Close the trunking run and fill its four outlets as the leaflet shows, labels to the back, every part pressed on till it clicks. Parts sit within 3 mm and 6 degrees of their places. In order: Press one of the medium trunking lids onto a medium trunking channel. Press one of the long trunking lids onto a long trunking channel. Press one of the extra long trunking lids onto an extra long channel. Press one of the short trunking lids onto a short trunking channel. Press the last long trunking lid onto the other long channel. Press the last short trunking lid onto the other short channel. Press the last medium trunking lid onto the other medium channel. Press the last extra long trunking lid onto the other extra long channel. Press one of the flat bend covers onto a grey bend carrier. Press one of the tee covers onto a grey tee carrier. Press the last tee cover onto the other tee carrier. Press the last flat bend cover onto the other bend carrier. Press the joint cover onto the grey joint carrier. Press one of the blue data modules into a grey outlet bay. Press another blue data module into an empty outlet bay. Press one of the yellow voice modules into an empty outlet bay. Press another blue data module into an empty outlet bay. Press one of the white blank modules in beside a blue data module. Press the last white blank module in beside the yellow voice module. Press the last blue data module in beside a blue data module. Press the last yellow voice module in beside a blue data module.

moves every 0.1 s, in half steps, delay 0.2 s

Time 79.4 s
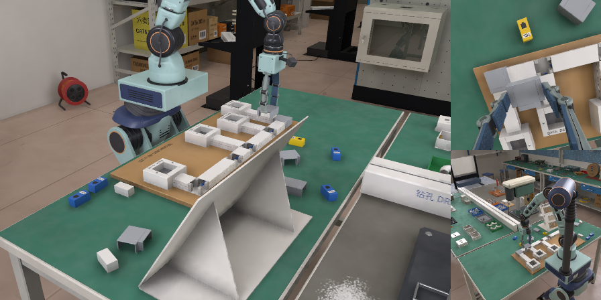C527 R536625585500600501448500415066e477493607

R501524474
R500512493
R500504500
R499504503
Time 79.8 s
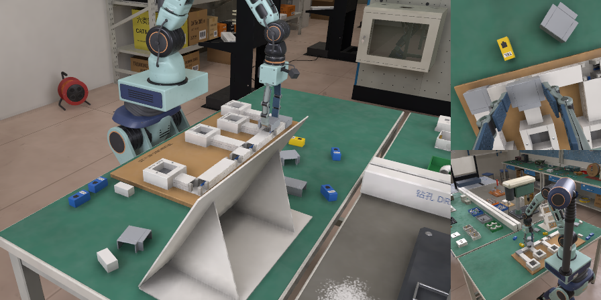C527 R536629576500600500448500415066e482495603

hold
hold
hold
R502504499502502499500
R502510499
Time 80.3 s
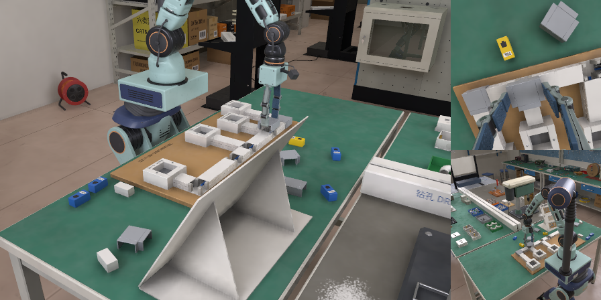C527 R535630577500600499448499415066e482495603

R500514500
R500514500
R500508500
R500502500
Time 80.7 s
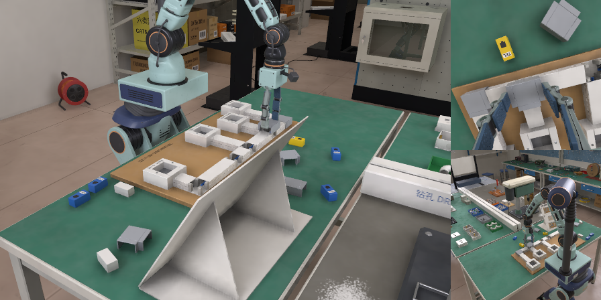C527 R536633577500600500447500415066e483496602

hold
hold
R500510500
R500522500
R500524500
